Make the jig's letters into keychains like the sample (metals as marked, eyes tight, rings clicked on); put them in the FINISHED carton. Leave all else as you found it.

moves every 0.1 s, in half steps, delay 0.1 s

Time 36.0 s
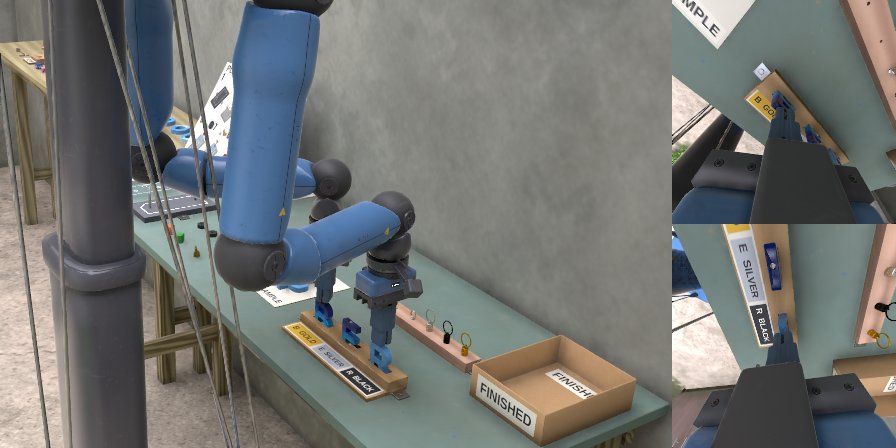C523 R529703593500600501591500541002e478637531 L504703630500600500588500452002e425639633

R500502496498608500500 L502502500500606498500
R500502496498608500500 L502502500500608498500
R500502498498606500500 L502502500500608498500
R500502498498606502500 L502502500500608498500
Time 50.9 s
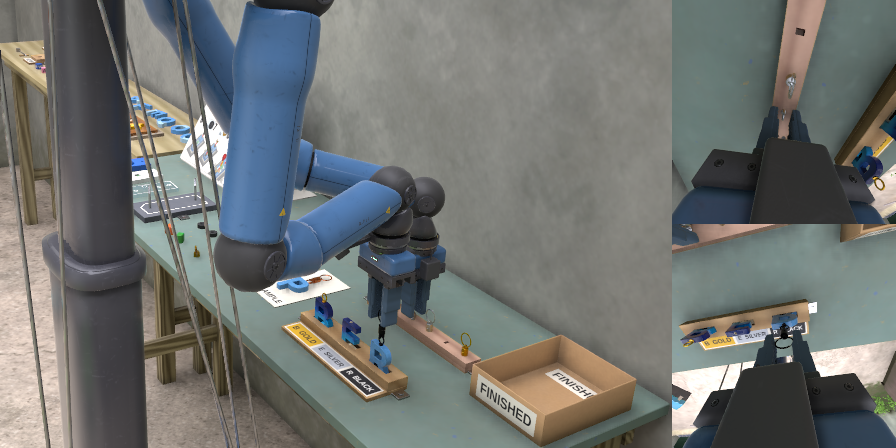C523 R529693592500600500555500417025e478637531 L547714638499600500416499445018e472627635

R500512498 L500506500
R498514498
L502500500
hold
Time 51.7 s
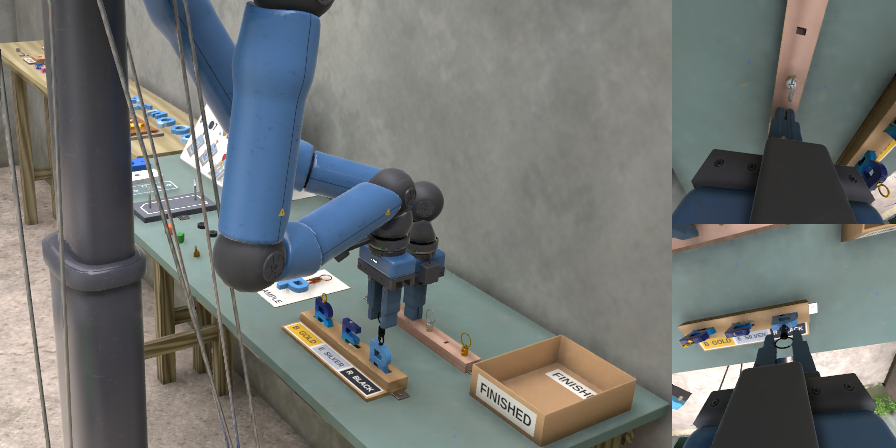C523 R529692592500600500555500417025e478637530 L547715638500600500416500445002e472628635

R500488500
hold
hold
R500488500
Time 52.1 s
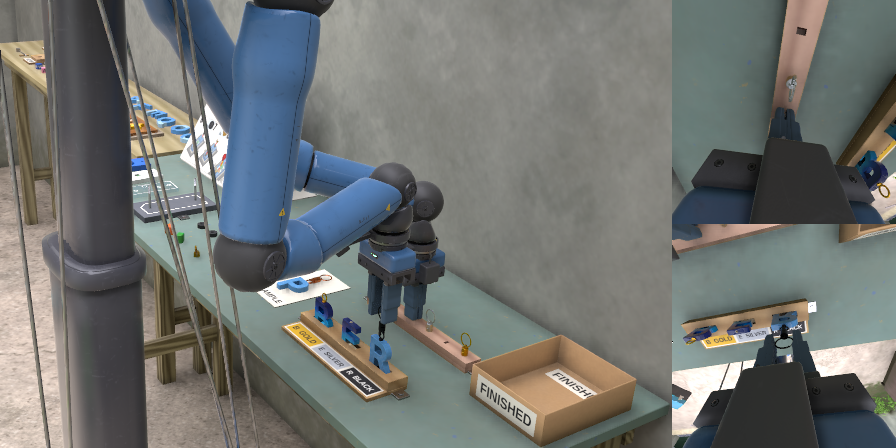C523 R529691592500600500555500417025e478637531 L547715638500600500416500445002e472628635

R500478500
R504470500
R510466499
R524472498
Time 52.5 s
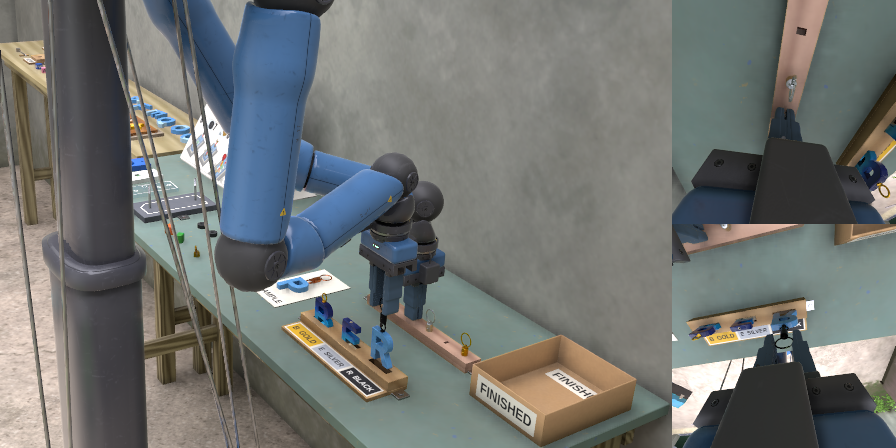C523 R531684592500600500555500417025e479637532 L547715638500600500416500445002e472628635

R540480500 L500498500
R564480500 L500490500
R582480499 L500476500
R595482499 L498456498
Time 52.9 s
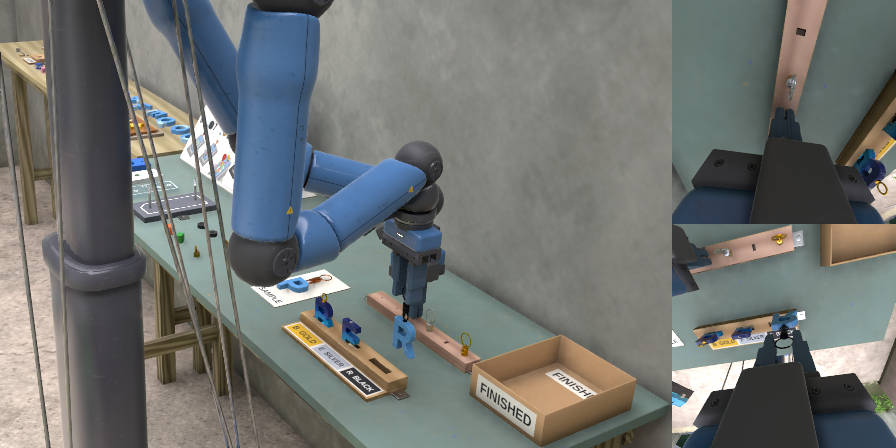C523 R543681592499600500555501417025e485638540 L547712638501600500416500445002e471628635

R600484499 L494440495
R600490499 L485440487
R601496497 L474448478
R603498497 L461460466
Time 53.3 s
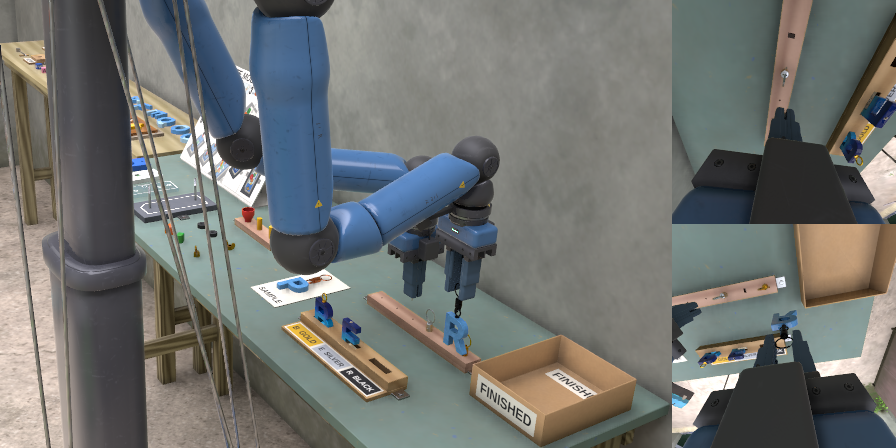C523 R569679592499600500555501417025e500638551 L543699634501600500416501445002e464631634

R602498499 L448472455
R602498499 L435484444
R600498499 L428490435500500502500
R600498499 L427494437
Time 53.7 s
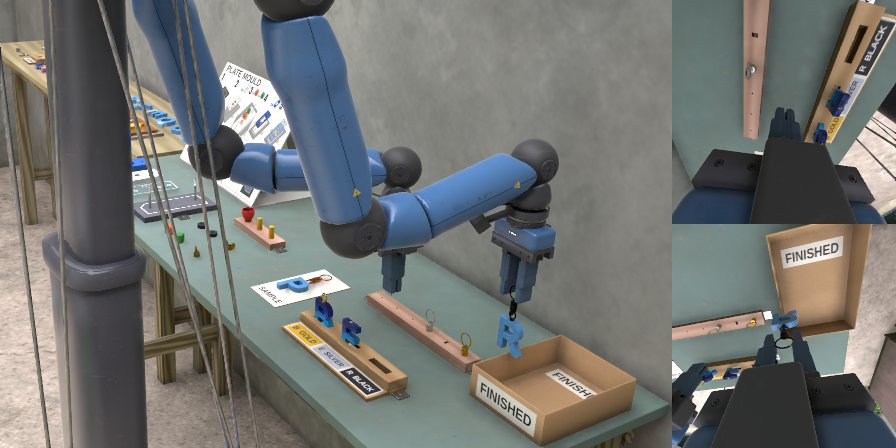C523 R589678591499600500555500417025e518633558 L531695623500600500416500445002e451636631

R599500499 L435494444
R592500500500498498500 L448496455
R580498501 L461498464
R564498500 L472498475
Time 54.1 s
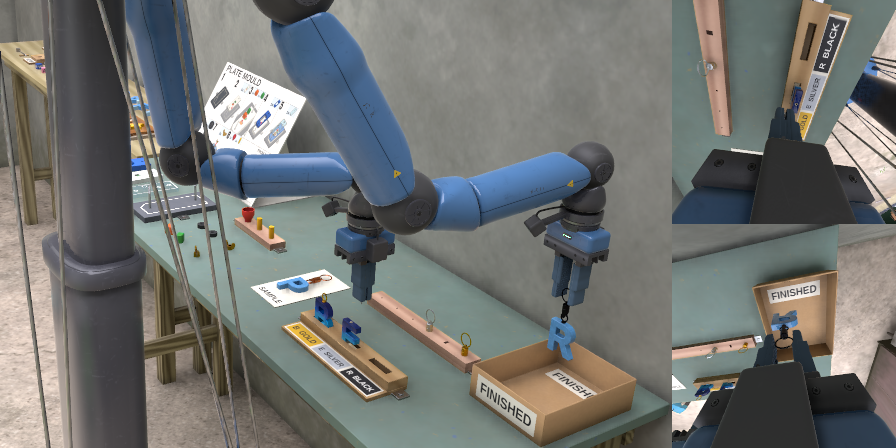C523 R611678591500600500556500417025e535625562 L518694612500600500416500445002e441638631

R550500501 L483498486
R532500499 L492500495
R518498500 L498500498
R508498501
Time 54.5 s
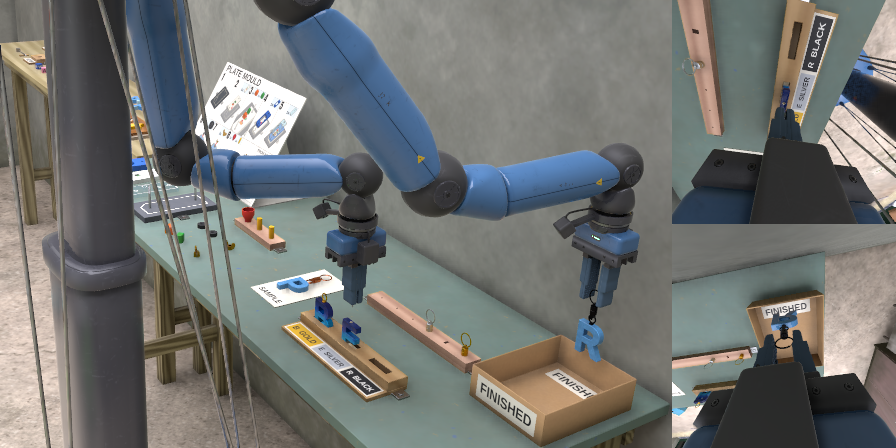C523 R617678591500600500556500417025e542620564 L517694611500600500416500445002e439638631

hold
hold
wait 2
R500510500500500500509
R500522500
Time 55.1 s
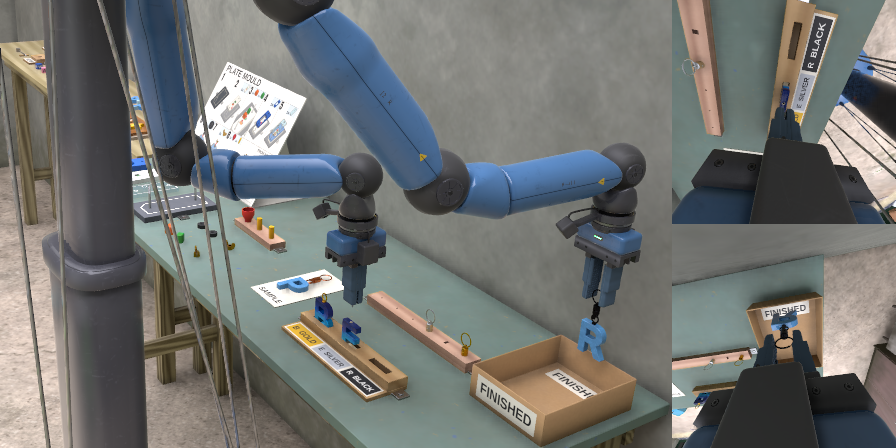C523 R617679591500600500556500417025e542619564 L517694611500600500416500445002e439638631

R500538500
R498552500
R498554500
R500546500
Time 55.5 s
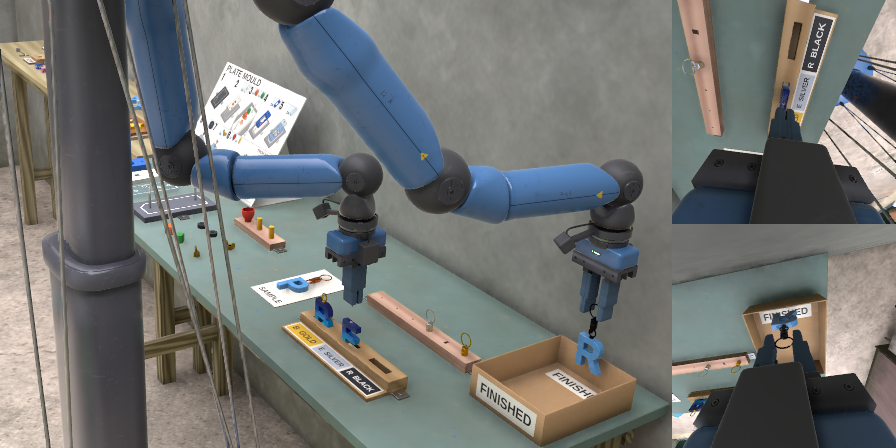C523 R617690591500600500556500417026e543619564 L517694611500600500416500445002e439638631

R498530498
R494518495
R483508488
R470504481
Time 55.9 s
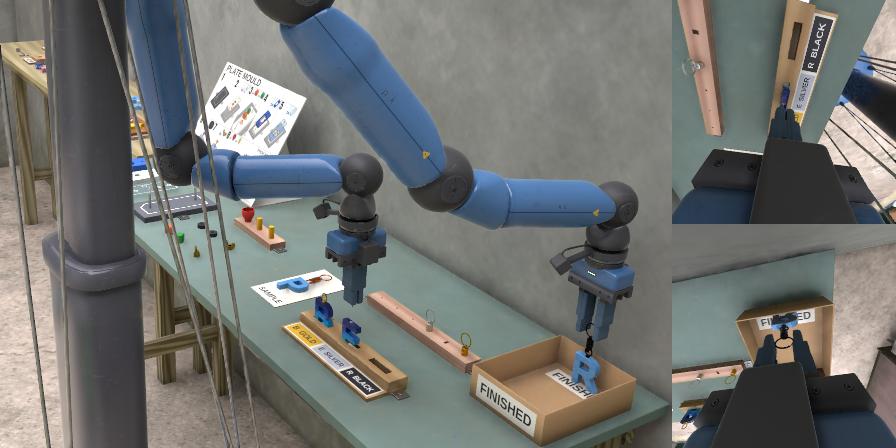C523 R616695590500600500556500417026e542620563 L517694611500600500416500445002e439638631

R458510472
R451516467500500502509
R451526467
R455534470
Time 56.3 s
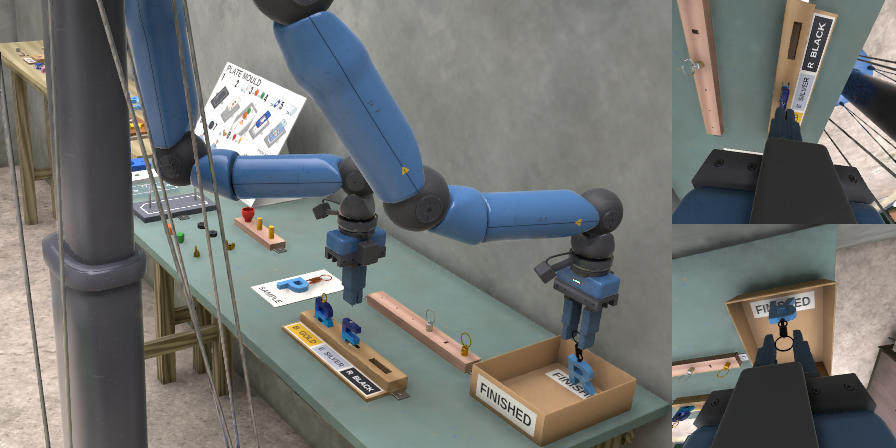C523 R607697584500600500556500417026e531627558 L517694611500600500416500445002e439638631

R462542474
R470548481
R479554486
R487558491
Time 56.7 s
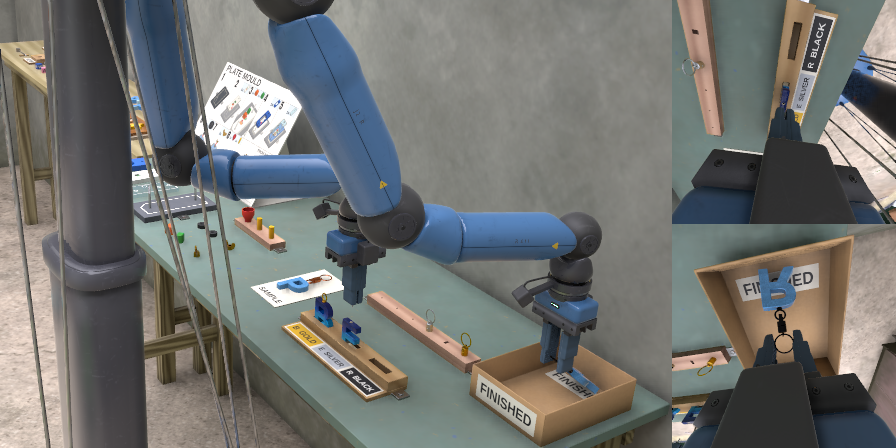C523 R600707579500600500556500417026e525631556 L517694611500600500416500445002e439638631

R492552495
R496544498500500498509
R498532498
R498518500500500500510
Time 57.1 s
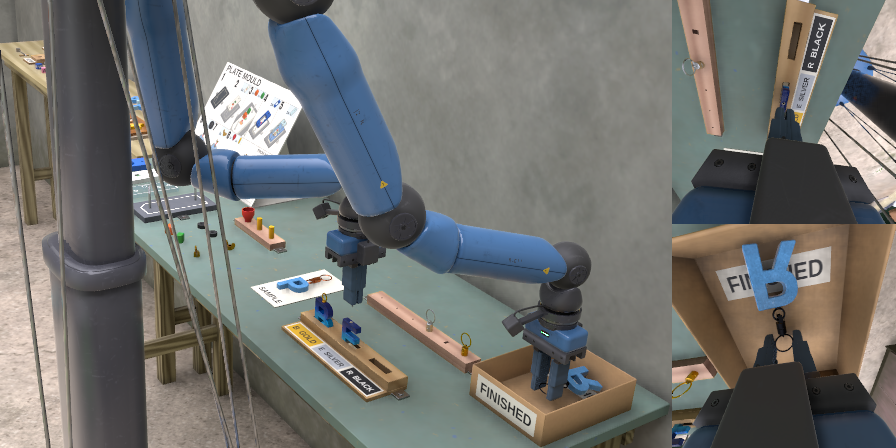C523 R598718578500600500556500417025e527630556 L517694611500600500416500445002e439638631

R498506500500500500509
R500502500
hold
hold
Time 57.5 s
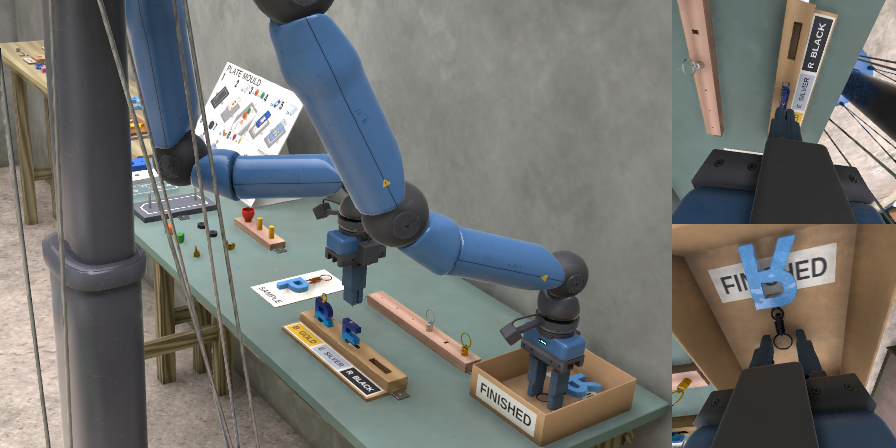C523 R598720578500600500556500417034e528629556 L517694611500600500416500445002e439638631

hold
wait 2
R498488500 L500508500
R498476500 L498516500
R500458500 L498526502
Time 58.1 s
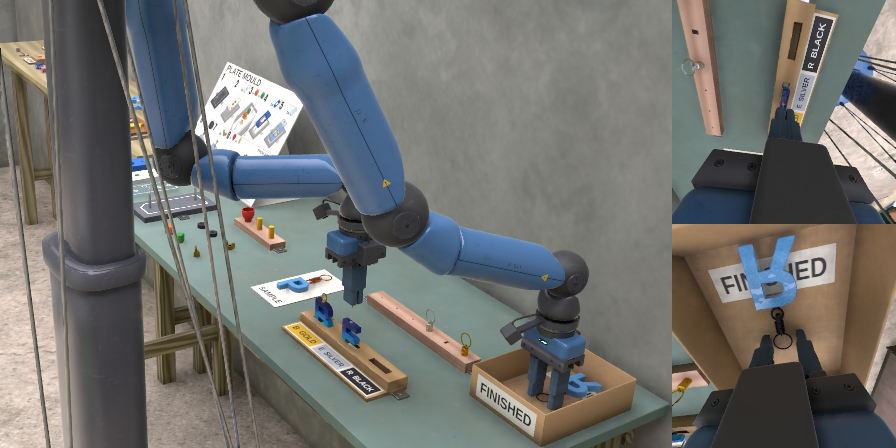C523 R598717578500600500556500417034e526630556 L517696611500600500416500445002e439638631

R500440500 L498532502
R500430500 L498526502
R500430500 L500516500
R500438500 L500512500
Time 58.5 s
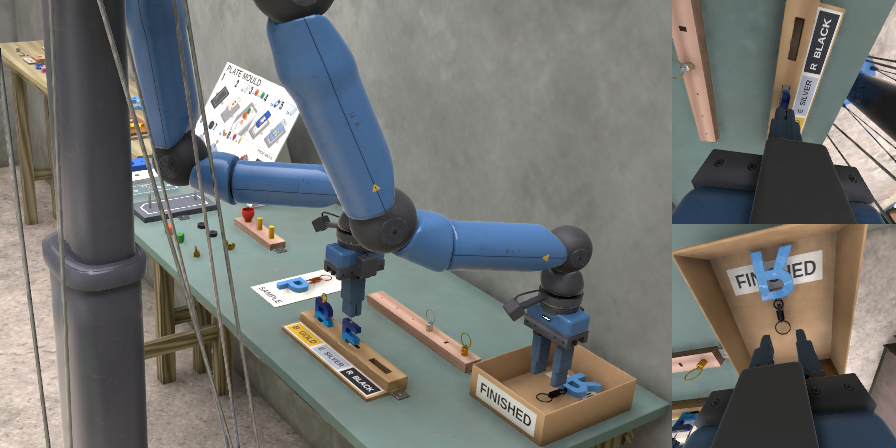C523 R598703578501600500556500417034e522632555 L516702612500600500416500445002e439638631

R500452500 L500508500
R500468500
R500482500
R500492500
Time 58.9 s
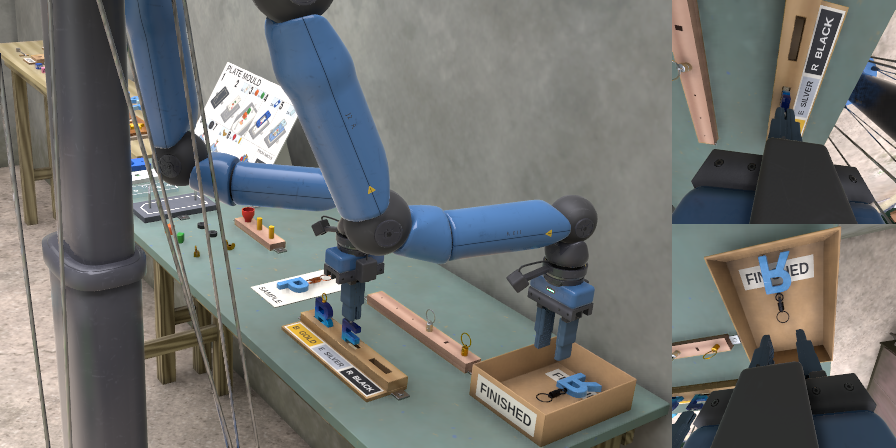C523 R598695578500600500556500417034e522632554 L517702612500600500416500445002e439638631

hold
hold
hold
L500504500500540500500
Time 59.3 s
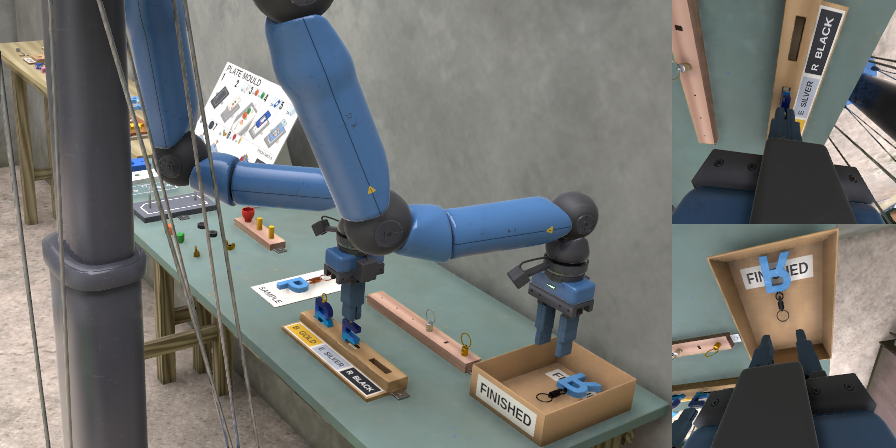C523 R598695578500600500556500417034e522632554 L517702612500600500416500445002e439638631

L500504500500580500500
L500504500500594500500
L498504500500596500500
L498504500500596500500
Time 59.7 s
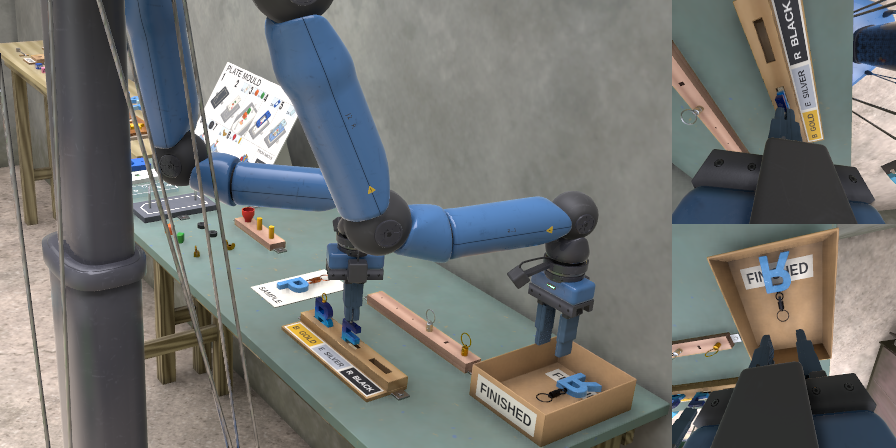C523 R598695578500600500556500417034e522632554 L517702611500600500400500508002e439638631

L498504500500596500500
L500504500500596500500
L500504502498598500500
L498504502498598500500
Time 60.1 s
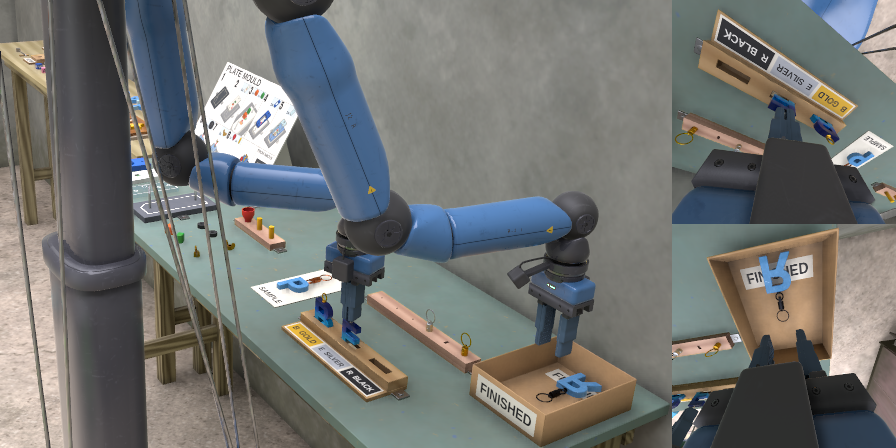C523 R598695578500600500556500417034e522632554 L517702611500600500431500572002e439638631

L498504500500596500520
L498504500502596500500
L498504502500590500500
L498502502500556500500
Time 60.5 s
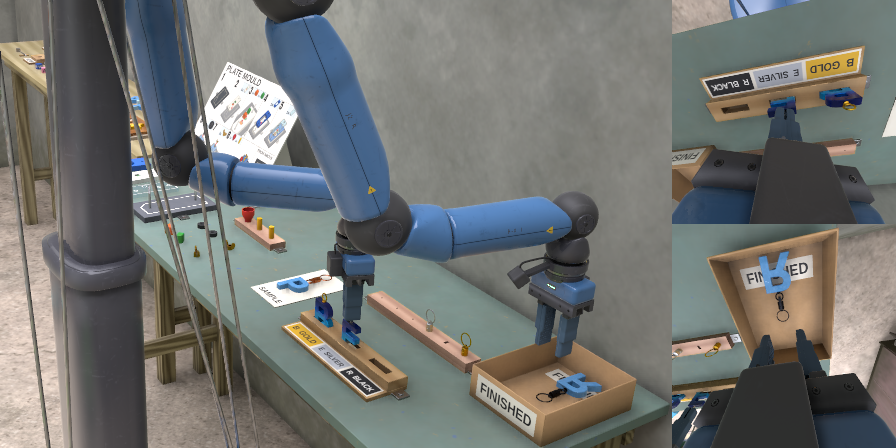C523 R598695578500600500556500417034e522632554 L516703612500600500500500600019e439638631

L500496500500512500500
L500496500500456500500
L500498500500412500500
L500498500500394500500
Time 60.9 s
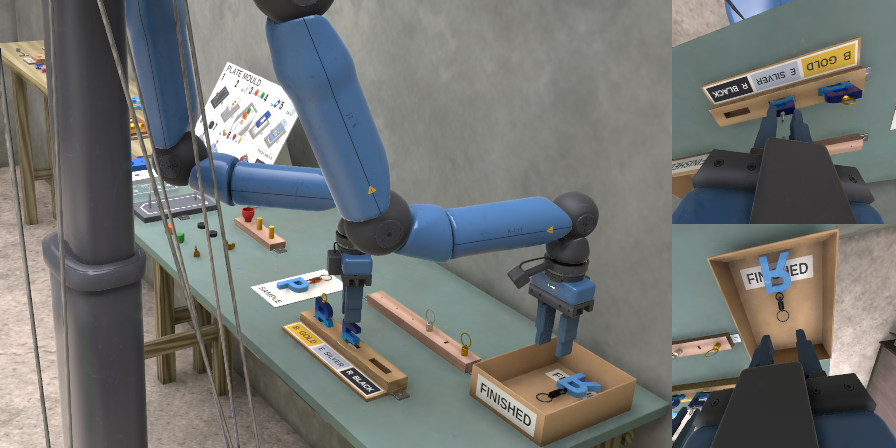C523 R598695578500600500556500417034e522632554 L516702612500600500459500591022e439638631

L500498500500390500500
L500500500500390500500
L500500500500392500500
L500500500500392500500
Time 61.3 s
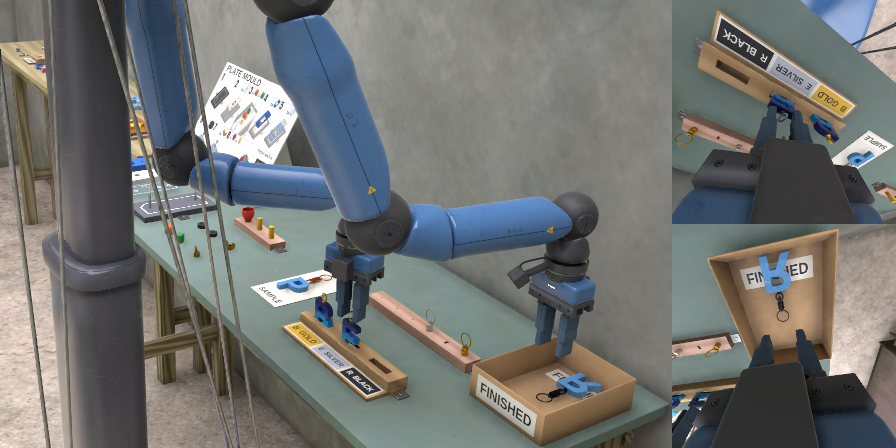C523 R598695578500600500556500417034e522632554 L517702612500600500405500531022e439638631

L500500500500390500500
L500500500500390500500
L500500500500390500500
L498500500500390500500
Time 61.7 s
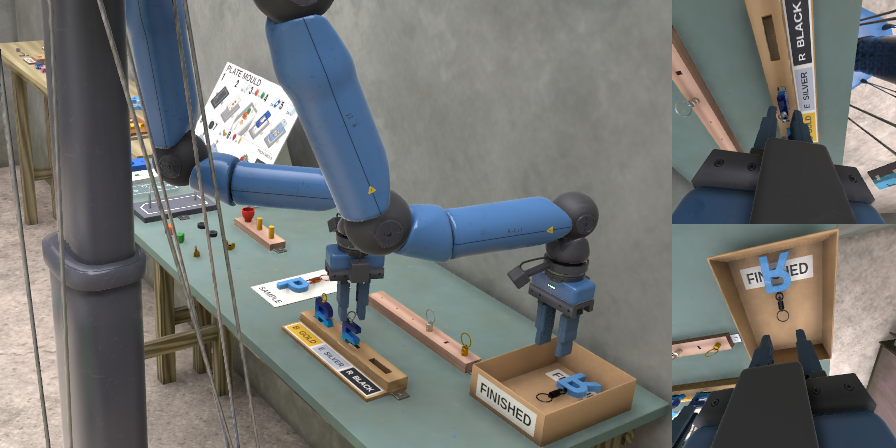C523 R598695578500600500556500417034e522632554 L517702612500600500414500450022e439638631

L498498500500390500500
L500498500500392500500
L500500500500390500500
L500500500500390500500
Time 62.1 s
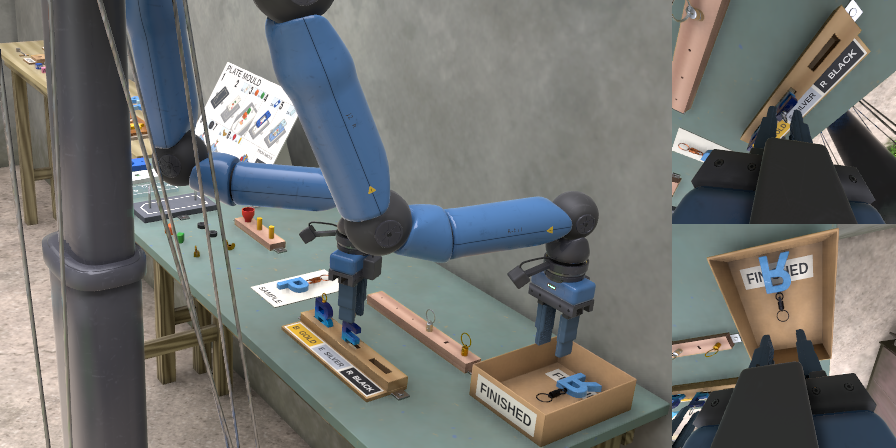C523 R598695578500600500556500417034e522632554 L517702612500600500469500405022e439638631

L500500498500390500500
L500500498500390500500
L500500500500390500500
L500500500500392500500
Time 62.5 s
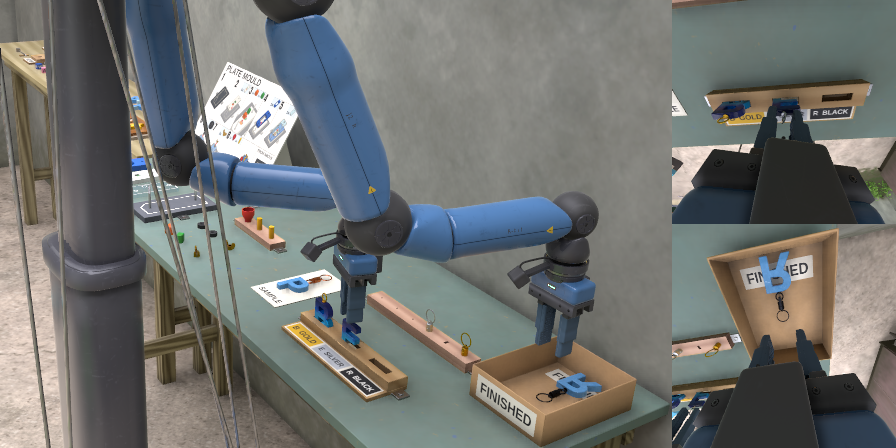C523 R598695578500600500556500417034e522632554 L517702611500600500550500414022e439638631

L500500500500390500500
L498498500500390498500
L498498500500392498500
L500500500500392500500
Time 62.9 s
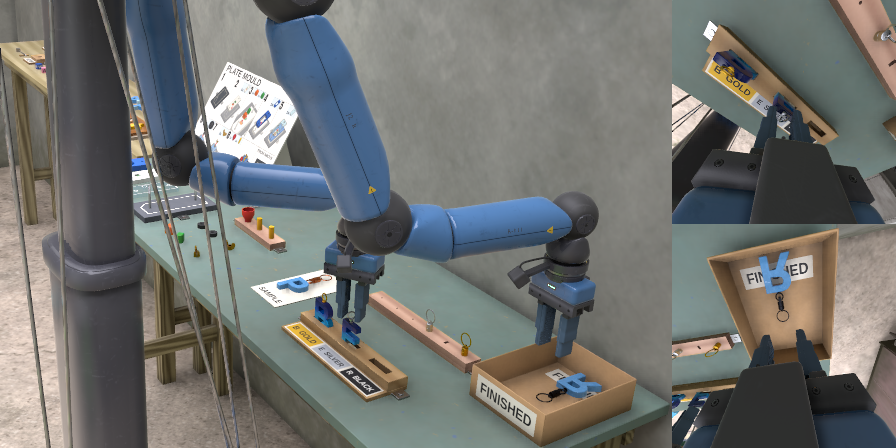C523 R598695578500600500556500417034e522632554 L516702611500600500598500479022e439638631

L500500500500390500500
L500500500500390500500
L500500500500390500478
L500500500500390500500
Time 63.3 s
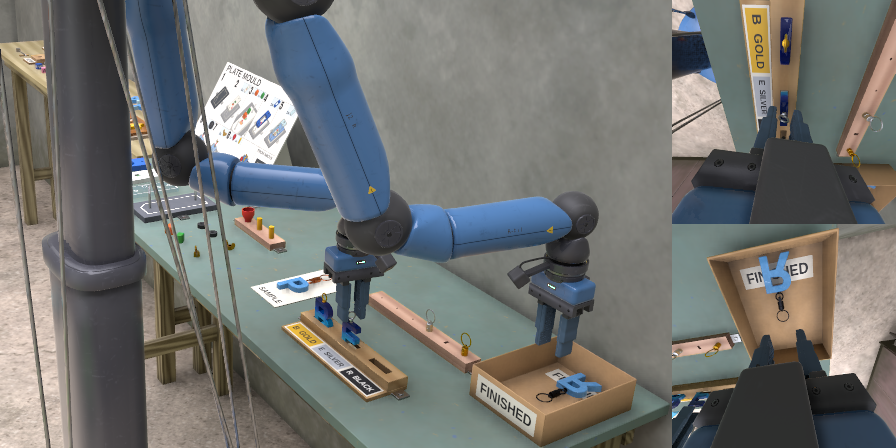C523 R598695578500600500556500417034e522632554 L517702611500600500581500559022e439638631

L500500500500398500500
L500498500500438500500
L500498500500478498500
hold
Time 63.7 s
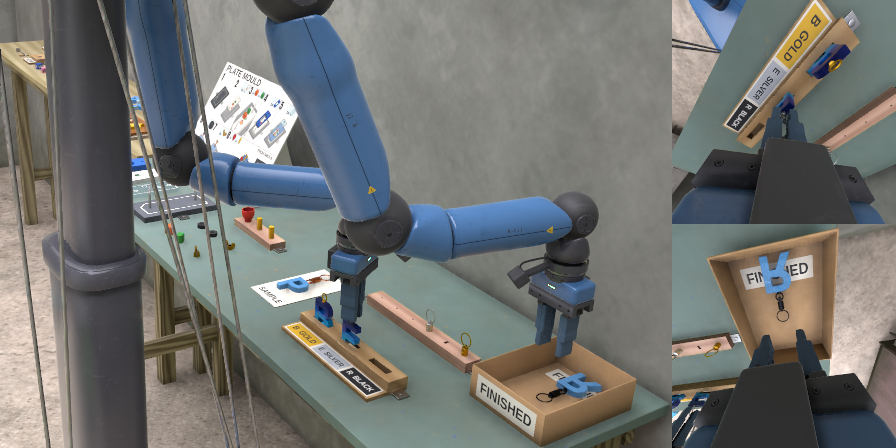C523 R598695578500600500556500417034e522632554 L517702611500600500543500590002e439638631

hold
hold
hold
L500502500500516500500
L500502500500538500500
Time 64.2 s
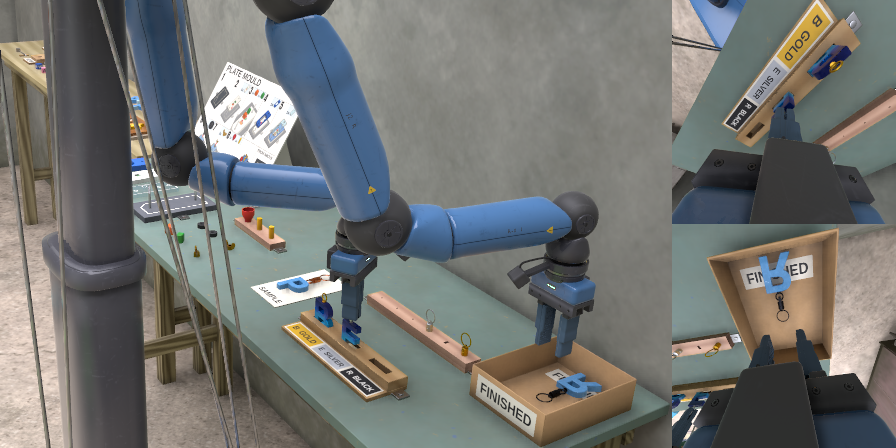C523 R598695578500600500556500417034e522632554 L517702611500600500545500589002e439638631

L500504500500568500500
L500504500500594500500
L500502500500606500500
L500502500500608500500
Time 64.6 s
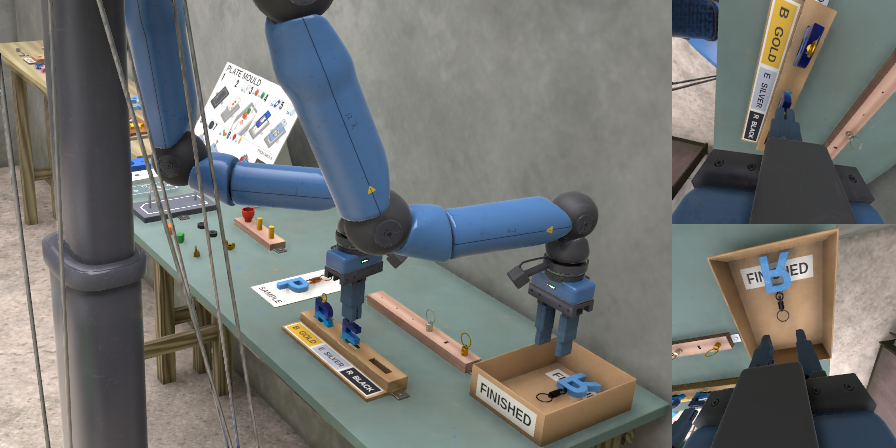C523 R598695578500600500556500417034e522632554 L517702611500600500586500551002e439638631

L500502500500608500500
L498502500500608500500
L498502500500608500500
L500502500500608500500
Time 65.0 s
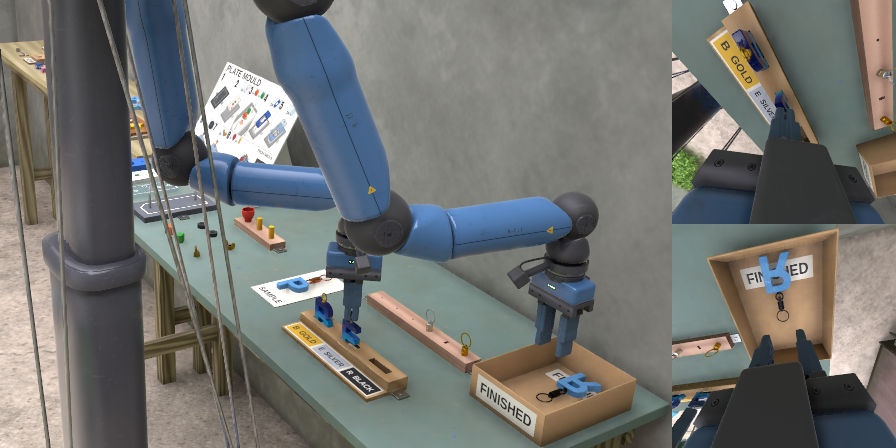C523 R598695578500600500556500417034e522632554 L517702611500600500593500463002e439638631

L500502500500608500500
L500502500500608500500
L500502500500608500500
L500502500500608500500
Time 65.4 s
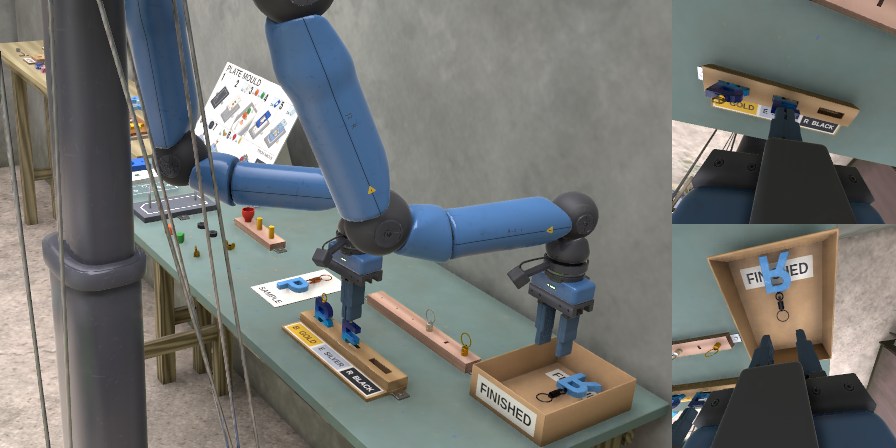C523 R598695578500600500556500417034e522632554 L517702611500600500537500407002e439638631

L500502502500608500500
L500502502500608500500
L500502500500608498500
L498502500500608498500
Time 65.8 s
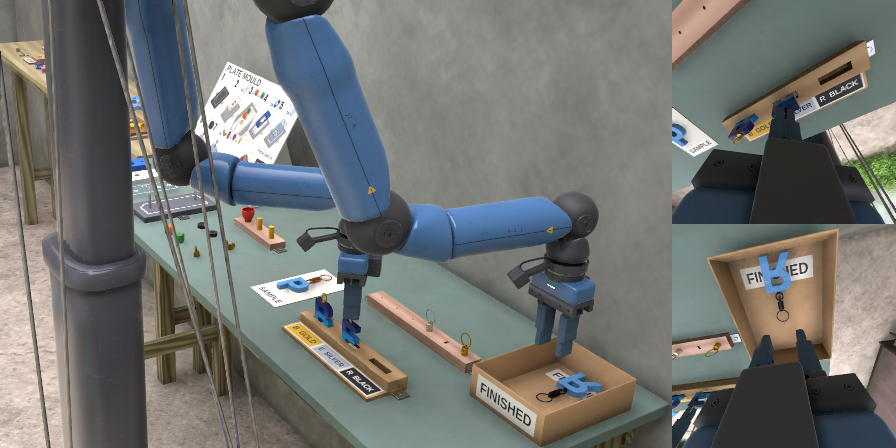C523 R598695578500600500556500417034e522632554 L517702612500600500457500410002e439638631

L500502500500608500500
L500502500500608500500
L500502500500608500500
L500502500500608500500
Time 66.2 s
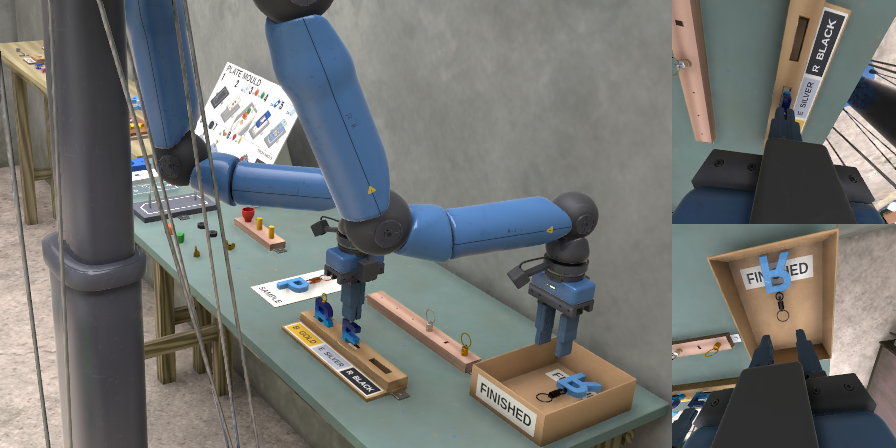C523 R598695578500600500556500417034e522632554 L517702612500600500408500460002e439638631

L500502500500608500500
L498502500500608500500
L498502500500606500500
L500502500500606500500
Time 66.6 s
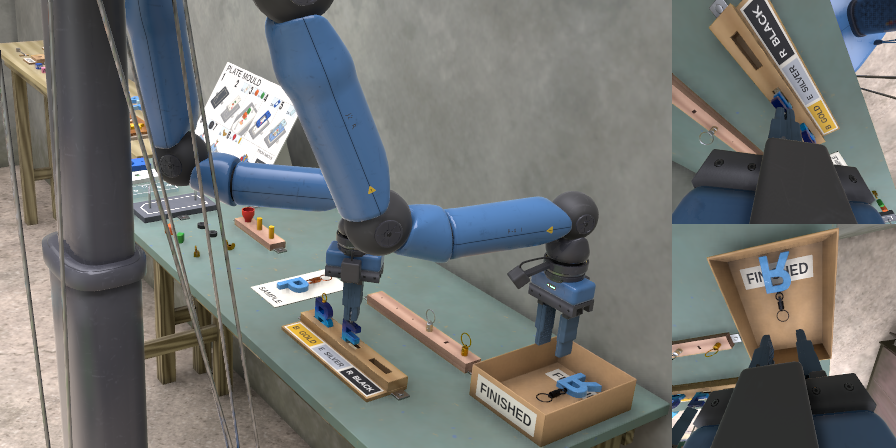C523 R598695578500600500556500417034e522632554 L517702612500600500413500549002e439638631

L500502500500608500500
L498502500500608500520
L498502500500606500500
L500502500498600500500
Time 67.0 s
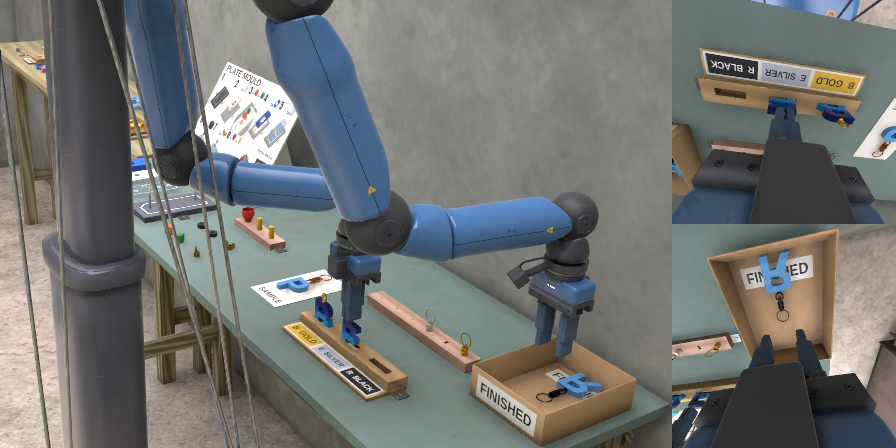C523 R598695578500600500556500417034e522632554 L517702611500600501476499597002e439638631

L500500502498562500500
L500500500500514500500
L500498500500456500500
L500498500500412500500
